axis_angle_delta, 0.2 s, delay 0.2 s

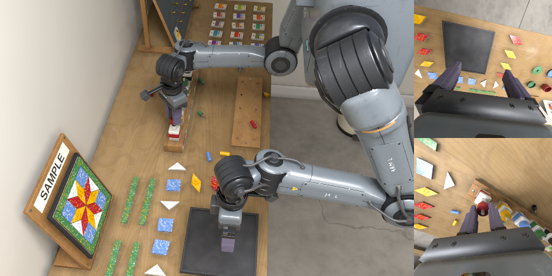R 434 -151 124, 0 0 -100, 67 -75 0, 27. L 221 290 209, 0 0 -100, 0 100 0, 94. Base. Camera 218 822 1119, 7 -67 -74, -99 -11 0

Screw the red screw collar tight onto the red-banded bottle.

right position: 0.1 0.0 -0.5; rotation: 0.00 0.01 1.00 22.9; gripper: 0.0
left position: 0.0 0.0 0.0
base: 0.0 0.0 0.0
